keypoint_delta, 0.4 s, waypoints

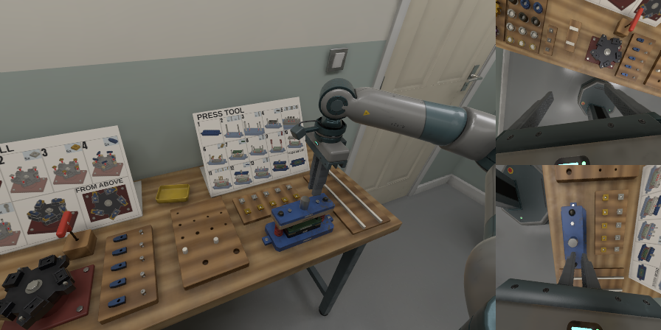R 188 441 471, 0 100 0, -19 0 98, 15. L -502 292 65, 0 100 0, 68 0 74, 128. Base. Camera 1417, 0 61 80, 100 0 0

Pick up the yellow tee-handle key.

R438491532558500486443500514 L499500500 B500500500
